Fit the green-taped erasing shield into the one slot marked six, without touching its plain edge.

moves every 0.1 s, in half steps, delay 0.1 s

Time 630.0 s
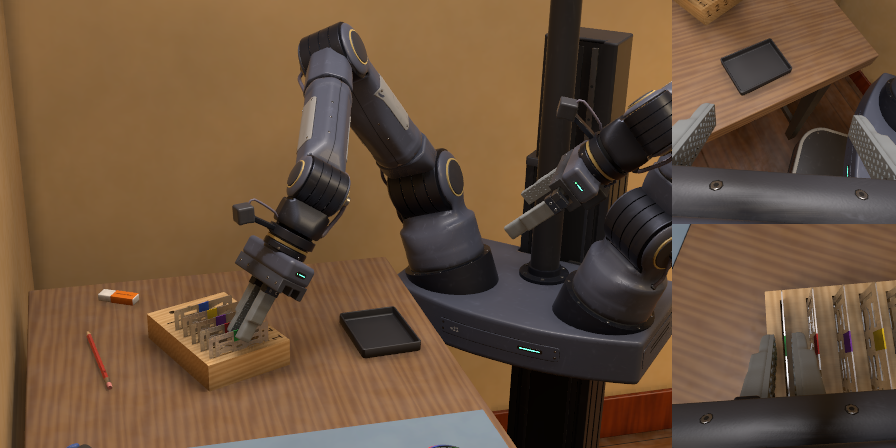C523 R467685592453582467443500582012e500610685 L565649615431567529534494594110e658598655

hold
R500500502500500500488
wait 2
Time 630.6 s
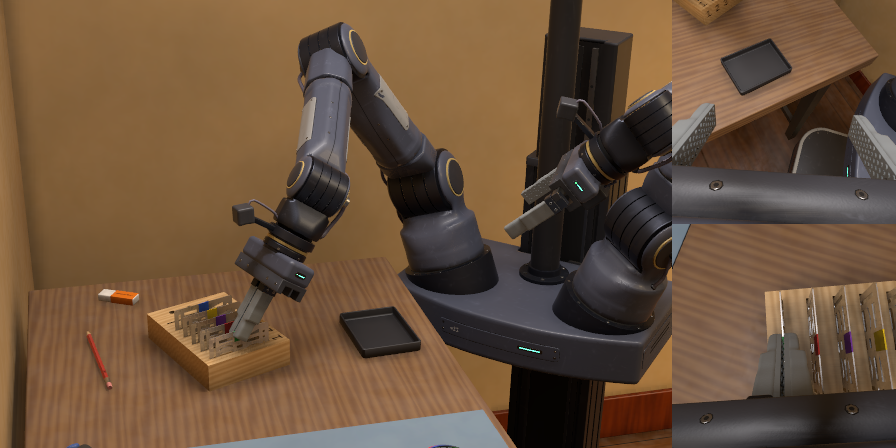C523 R467685592453582467443500582001e500610685 L565649615431567529534494594110e658598655

R502482502
R502466502
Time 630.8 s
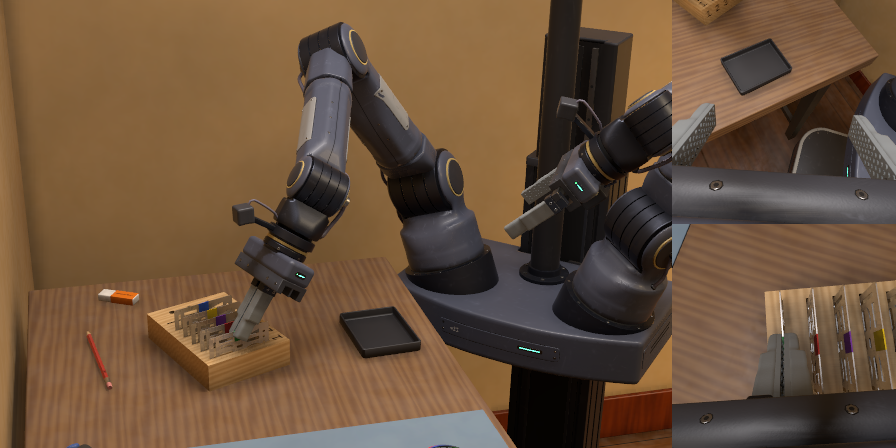C523 R467684592453582467443500582001e500610685 L565649615431567529534494594110e658598655

R500454502
R498444504
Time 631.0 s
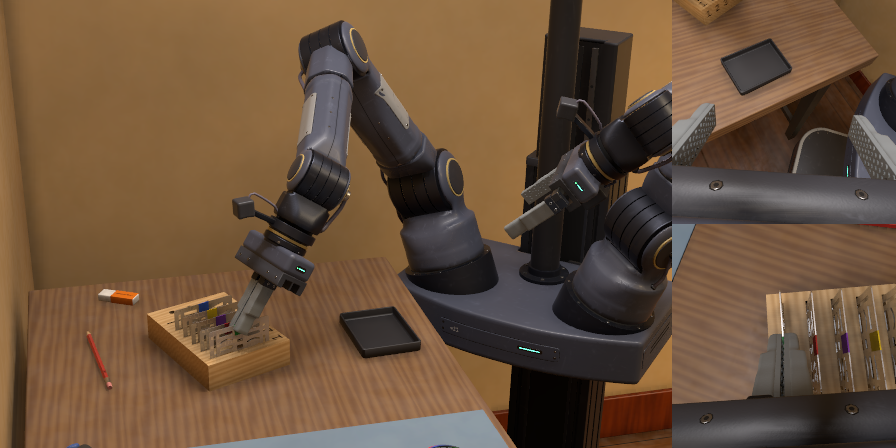C523 R467680592453582467443500582001e501609686 L565649615431567529534494594110e658598655

R496436508
R488438520
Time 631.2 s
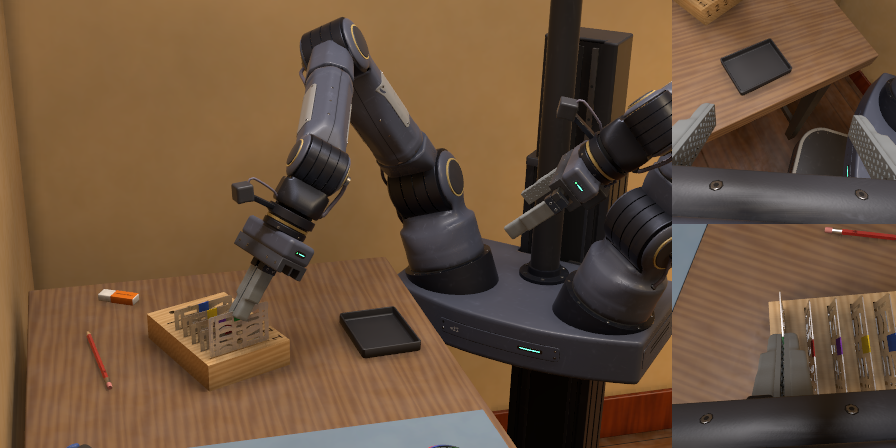C523 R467674592453582467443500582001e501608688 L565649615431567529534494594110e658598655

R474456538
R463478554
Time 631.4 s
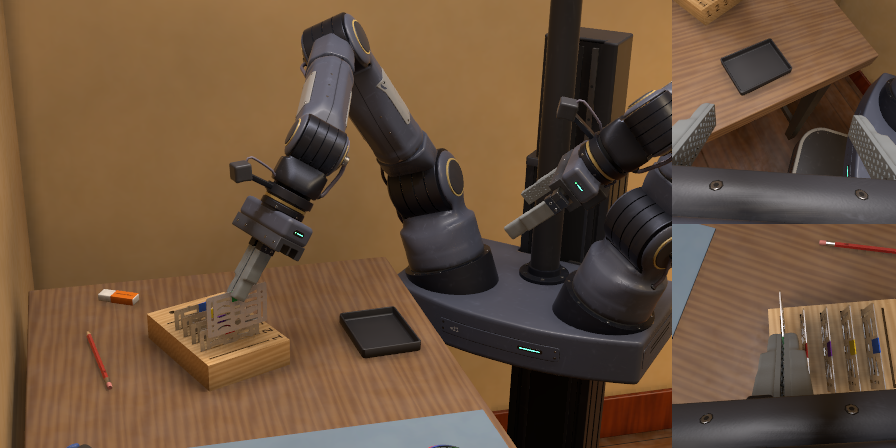C523 R465668595453582467443500582001e501606693 L565649615431567529534494594110e658598655

R459492560
R461498560
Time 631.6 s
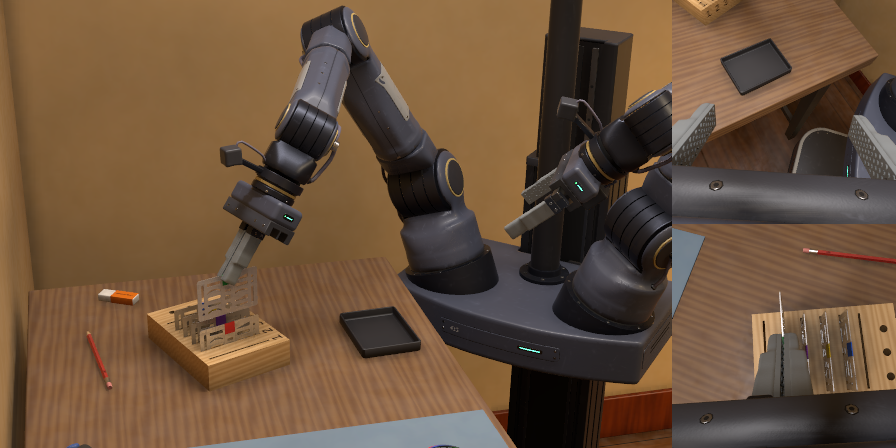C523 R461666601453582467443500582001e500604698 L565649615431567529534494594110e658598655

R461498560
R463504558
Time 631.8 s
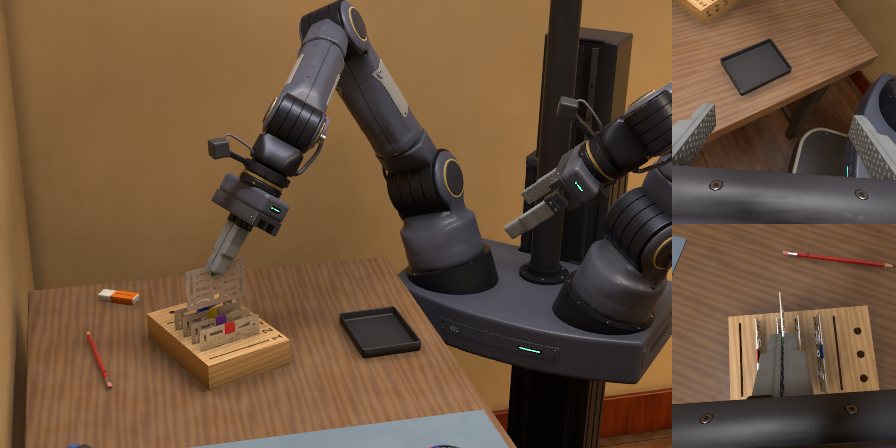C523 R456666607453582467443500582001e500603704 L565649615431567529534494594110e658598655

R465514556
R472526542
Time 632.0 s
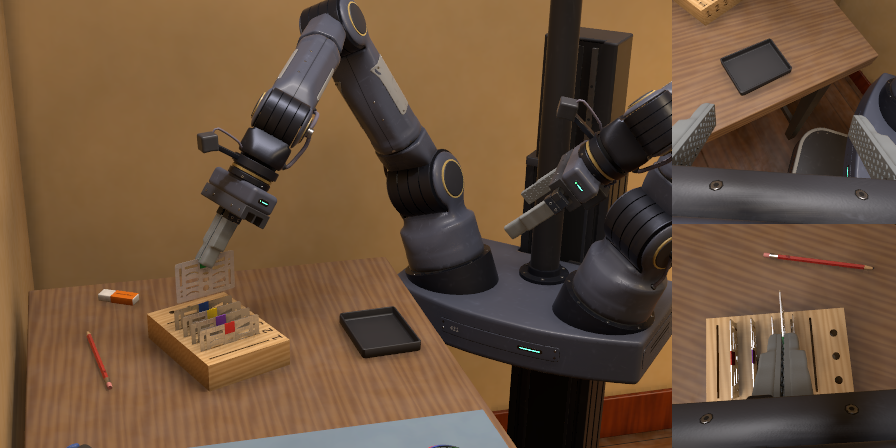C523 R452667614453582467443500582001e500602708 L565649615431567529534494594110e658597655

R488536520
R498536506
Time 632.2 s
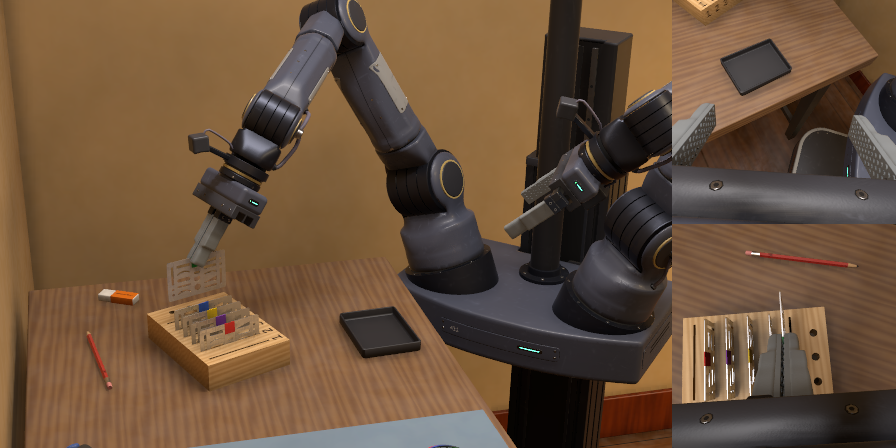C523 R449670617453582467443500582001e500602709 L565649615431567529534494594110e658597655

R502526502
R500512502
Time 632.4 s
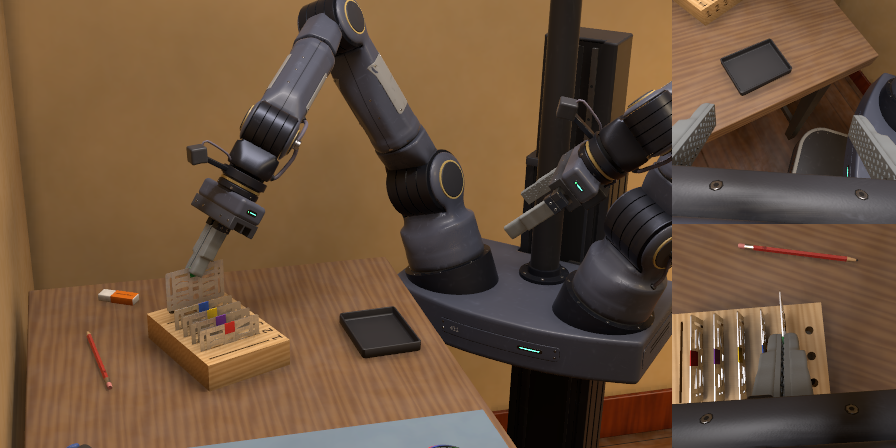C523 R449674618453582467443500582001e499603708 L564649615431567529534494594110e658597655

R500504502
hold
